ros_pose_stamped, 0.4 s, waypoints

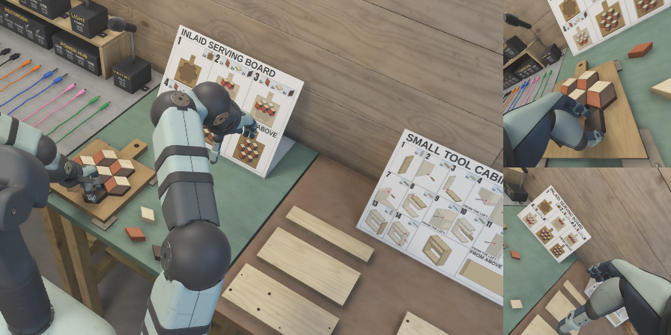R 504 -62 415, 0 0 -100, 100 0 0, 81, tips 13 -10 103, 18 89 104, 3 90 105, -11 90 102. L 463 297 40, 2 -27 -96, -87 -48 11, 15, tips 13 -20 104, 13 -58 105, 6 -38 53, -9 -36 47. Base. Camera -133 -423 1145, 61 29 -73, 53 -84 10
right_pose: {position: {x: 0.5036, y: -0.0615, z: 0.4149}, orientation: {x: 0.707, y: 0.707, z: -0.002, w: 0.000}}
right_gripper: {position: 0.0806}
right_thumb: {thumb_x: 0.0125, thumb_y: -0.0104, thumb_z: 0.1033}
right_index: {index_x: 0.0178, index_y: 0.0890, index_z: 0.1043}
right_middle: {middle_x: 0.0033, middle_y: 0.0896, middle_z: 0.1053}
right_ring: {ring_x: -0.0105, ring_y: 0.0899, ring_z: 0.1022}
left_pose: {position: {x: 0.4626, y: 0.2970, z: 0.0403}, orientation: {x: 0.858, y: -0.496, z: 0.077, w: 0.111}}
left_gripper: {position: 0.0155}
left_thumb: {thumb_x: 0.0127, thumb_y: -0.0200, thumb_z: 0.1044}
left_index: {index_x: 0.0127, index_y: -0.0580, index_z: 0.1050}
left_middle: {middle_x: 0.0057, middle_y: -0.0380, middle_z: 0.0528}
left_ring: {ring_x: -0.0088, ring_y: -0.0357, ring_z: 0.0474}
base: {forward: 0.0000, left: 0.0000, turn_left: 0.000}

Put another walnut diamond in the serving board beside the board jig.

right_pose: {position: {x: 0.5036, y: -0.0616, z: 0.4149}, orientation: {x: 0.707, y: 0.707, z: -0.001, w: 0.000}}
left_pose: {position: {x: 0.4612, y: 0.2957, z: 0.0338}, orientation: {x: 0.858, y: -0.496, z: 0.077, w: 0.112}}
left_gripper: {position: 0.0001}
left_thumb: {thumb_x: 0.0137, thumb_y: -0.0344, thumb_z: 0.1007}
left_index: {index_x: 0.0146, index_y: -0.0445, index_z: 0.1012}
left_middle: {middle_x: 0.0057, middle_y: -0.0375, middle_z: 0.0535}
left_ring: {ring_x: -0.0087, ring_y: -0.0353, ring_z: 0.0481}
base: {forward: -0.0001, left: 0.0000, turn_left: 0.000}
